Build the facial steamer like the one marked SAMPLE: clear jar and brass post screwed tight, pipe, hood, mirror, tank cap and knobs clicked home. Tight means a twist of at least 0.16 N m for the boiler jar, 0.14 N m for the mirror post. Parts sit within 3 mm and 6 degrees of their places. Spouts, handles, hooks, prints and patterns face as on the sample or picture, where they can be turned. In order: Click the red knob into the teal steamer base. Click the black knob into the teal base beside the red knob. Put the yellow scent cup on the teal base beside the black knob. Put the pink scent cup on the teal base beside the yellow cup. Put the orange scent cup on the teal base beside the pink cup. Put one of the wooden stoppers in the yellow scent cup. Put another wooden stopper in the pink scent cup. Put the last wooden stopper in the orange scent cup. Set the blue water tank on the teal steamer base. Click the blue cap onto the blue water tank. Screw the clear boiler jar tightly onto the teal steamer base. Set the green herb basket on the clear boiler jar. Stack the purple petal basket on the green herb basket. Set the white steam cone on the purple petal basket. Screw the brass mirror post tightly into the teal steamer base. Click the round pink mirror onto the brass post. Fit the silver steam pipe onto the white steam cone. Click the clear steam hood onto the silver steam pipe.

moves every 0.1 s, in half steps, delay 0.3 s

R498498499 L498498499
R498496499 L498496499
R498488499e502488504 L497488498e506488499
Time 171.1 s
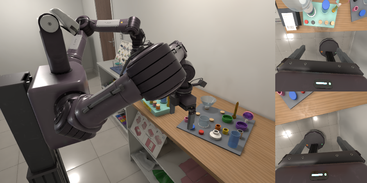C526 R539610396500600500539500408110e505531329 L497591504500600500539500408110e421521506

R498474499e502476504 L497474498e506476499
R497464498e502466504 L497464498e507466500
R497456498e501460506 L497456498e507460497
R497446501e500454507 L498446499e507454493
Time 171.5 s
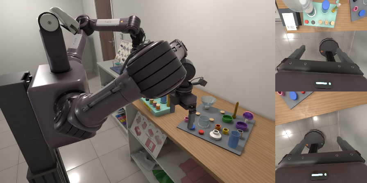C526 R539607396500600500539500408110e505528330 L497588504500600500539500408110e421518506

R497450501e500456507 L497450501e508456495
R498458499e503460507 L498460499e507460500
R498458499e501460506 L498460499e508460498
R498460499e502460504 L498458499e507460497
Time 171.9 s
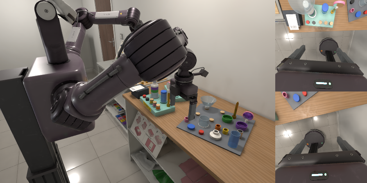C526 R539596396500600500539500408110e504518330 L497577504500600500539500408110e421508505

R497460498e502460504 L497458498e506460499
R497458498e504460505 L497458498e506460499
R497456498e503460507 L497456498e508460498
R498460499e503460507 L498460499e507462500
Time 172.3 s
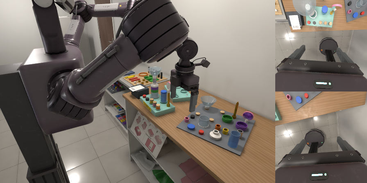C526 R539587396500600500539500408110e504509330 L497568504500600500539500408110e421499505

R498460499e503460507 L498460499e508460498
R498460499e503460507 L498460499e507460497
R496462500e504462505 L498460499e506462499
R496460500e504462505 L497460498e507462500
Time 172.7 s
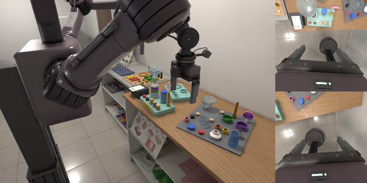C526 R539578396500600500539500408110e504500330 L497559504500600500539500408110e421490505

R498456499e501460506 L496458500e506460499
R498458499e501460506 L496460500e507460497
R497466498e504464505 L497466498e507464500
R497478498e507470504 L498476499e508470505
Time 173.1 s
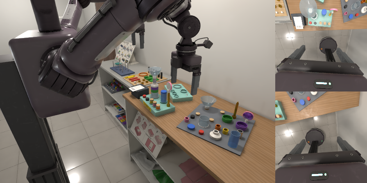C526 R539569396500600500539500408110e504491330 L497550504500600500539500408110e421481505

R498490499
L498498499
hold
hold
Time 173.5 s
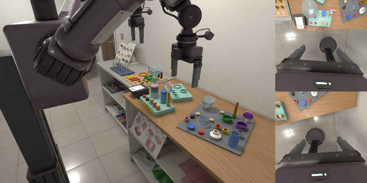C526 R539564396500600500539500408110e505485329 L497545504500600500539500408110e421475506

hold
hold
B501500503
B503498509
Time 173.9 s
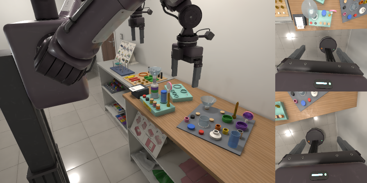C526 R539565396500600500539500408110e505485329 L497545504500600500539500408110e421475506

B506497518
B509496526
B511495533
B514494540
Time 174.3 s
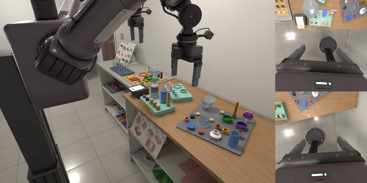C526 R540564399500600500542500409110e508485332 L495545506500600500542500409110e420475506

B516493548
B518492554
B520491560
B522491565
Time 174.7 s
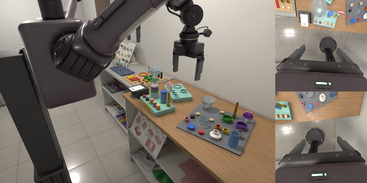C526 R546565415500600500552500415110e522485344 L488545516500600500552500415110e413475507

B523491569
B525490573
B526489576
B527489579
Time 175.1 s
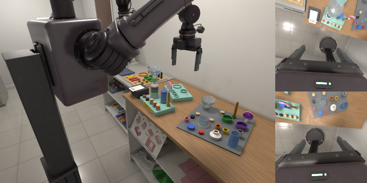C526 R550564441500600500568500427110e541485368 L474545529500600500568500427110e402475506

B527489581
B528489582
B528489582
B527489581
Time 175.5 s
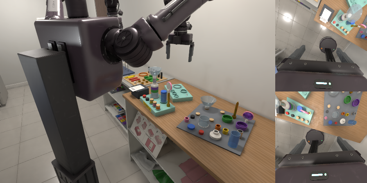C526 R549565474500600500584500445110e557485400 L454545541500600500584500445110e389475501

B526489580
B526490578
B526490575
B524490571
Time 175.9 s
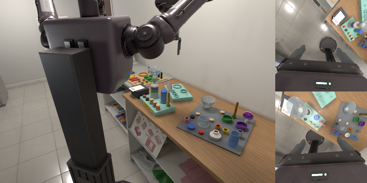C526 R538565507500600500595500468110e565485437 L430545548500600500595500468110e377475493

B522490566
B520491561
B519492556
B517493550
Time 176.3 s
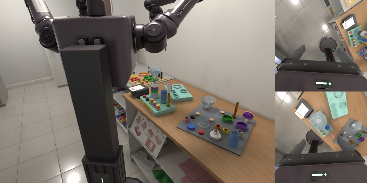C526 R523565533500600500599500489110e564485471 L408545550500600500599500489110e369475484

B514494543
R499498497 B512495536
B510496528
B507497521
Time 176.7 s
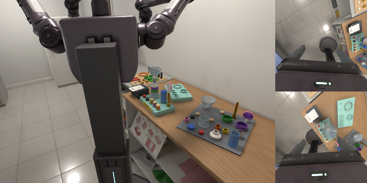C526 R508564549500600500600500505110e559485494 L393545547500600500600500505110e364475477

B504498513
hold
hold
hold
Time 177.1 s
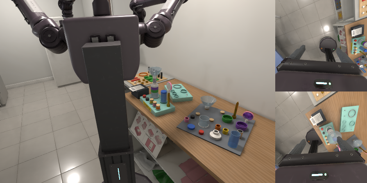C526 R501564556500600500599500512110e556485504 L386545546500600500599500512110e362475473

hold
hold
hold
R515512483500500500460e508494486
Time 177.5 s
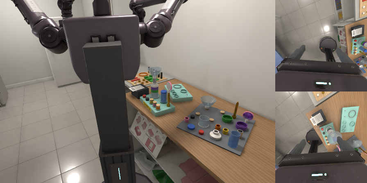C526 R501564555500600500599500512110e556485504 L386545545500600500599500512110e362475473

R534524464500500500460e527500475
R553536448500498500460e547508463
R567546438e555514454
R569556434e555516449
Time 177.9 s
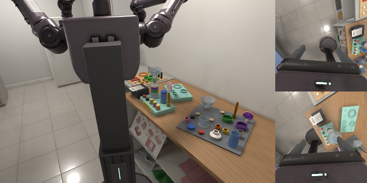C526 R505567552500600500599500512110e559485501 L385546546500600500599500512110e362475474

R565562437500498500460e555528454
R556572443500498500460
R549578448500500500468
R550564446e541548464
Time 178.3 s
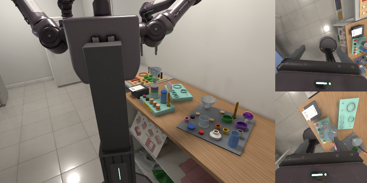C526 R519579539500600500599500513074e572490489 L386545545500600500599500512110e362475474

R552546443501498498500e534530448
R549542443e525520448
R541552450e516514463
R526576466498500499500e507518500
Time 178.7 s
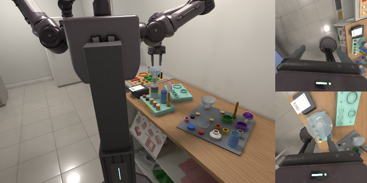C526 R531594528500600500599500514042e582501479 L386545546500600500599500512110e362475474

R514588481e501522524
R519554477498500499500e498496503
R530504462e493458463
R544482440503498499500e479424435
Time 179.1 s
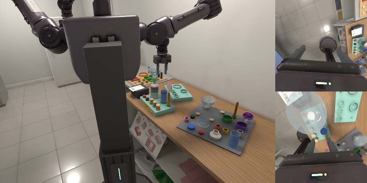C526 R537609520500600500599500515042e585506477 L386545545500600500599500512110e363476474

R554484421e468414423
R542490432
R524496461
R513500482497500501500
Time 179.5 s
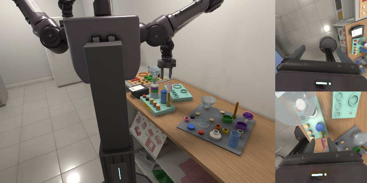C526 R546609510500600501599500516042e581491464 L386545546500600500599500512110e362475474

R513500487e506508478
R514498485e519530462
R510496480e525544456
R512494477501500498500e527560449
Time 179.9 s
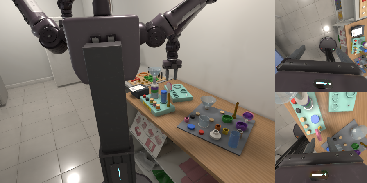C526 R550609504500600500599500516042e579488457 L386545546500600500599500512110e363475474

R514496478e530578444
R509498482e530590448
R508498486e522584457
R508498486e512578465
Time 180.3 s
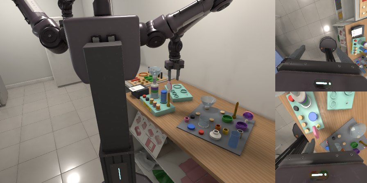C526 R553608500500600501599500516042e584500445 L386545545500600500599500512110e362476474

R508500484500498500500e504568467
R516522467e491518466
R527548449500498500500
R532566437
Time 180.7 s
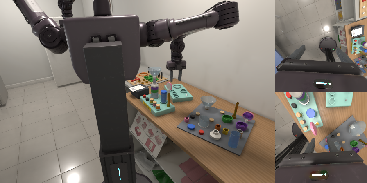C526 R555608497500600500599500516042e587516435 L386545546500600500599500512110e363475474

R535572437
R537566429
R541558422500498500500e475482464
R542556418e477486465
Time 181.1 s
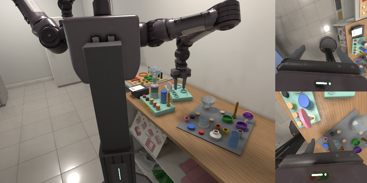C526 R562622485500600500598500517042e583511427 L386545545500600500599500512110e362475474

R539556414
R536554412501498498500e493478503
R535554413e509476534
R536556416500498500500e517494534
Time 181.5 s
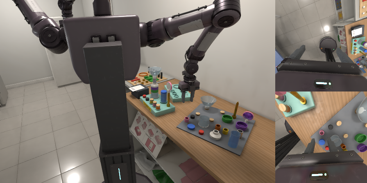C526 R571635467499600500598501518042e578508420 L386545546500600500599500512110e363475474

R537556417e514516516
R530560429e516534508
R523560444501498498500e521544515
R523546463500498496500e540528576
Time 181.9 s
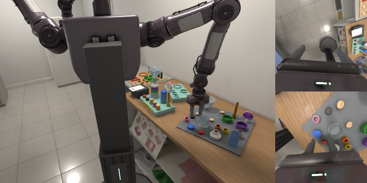C526 R579648448500600500598500520042e580506425 L386545546500600500599500512110e363476474

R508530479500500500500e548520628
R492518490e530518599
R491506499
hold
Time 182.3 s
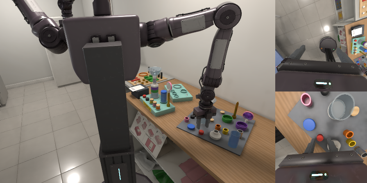C526 R584658439500600500598500521042e588513441 L386545545500600500599500512110e363475474

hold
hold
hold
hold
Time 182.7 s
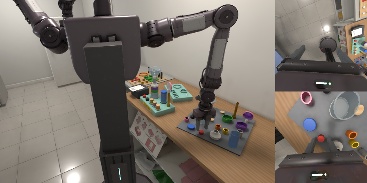C526 R583659440500600500598500520042e589514445 L386545546500600500599500512110e363476474

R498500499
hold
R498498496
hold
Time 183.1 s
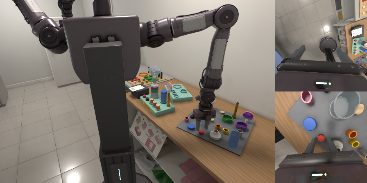C526 R583659439500600500598500520042e589515445 L386545546500600500599500512110e363476474

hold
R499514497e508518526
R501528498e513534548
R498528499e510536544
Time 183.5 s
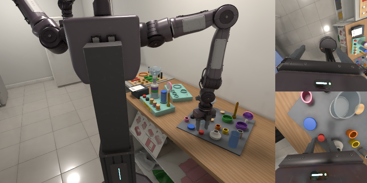C526 R583659439500600500598500520042e589515445 L386545545500600500599500512110e363476474

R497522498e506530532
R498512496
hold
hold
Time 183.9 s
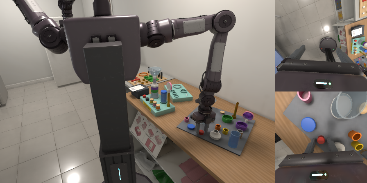C526 R583665439500600500598500520042e591522454 L386545546500600500599500512110e363476474

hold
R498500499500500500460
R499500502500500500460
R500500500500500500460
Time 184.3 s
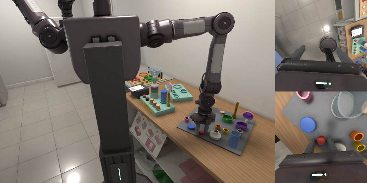C526 R583665439500600500598500520042e591522454 L386545545500600500599500512110e363476474

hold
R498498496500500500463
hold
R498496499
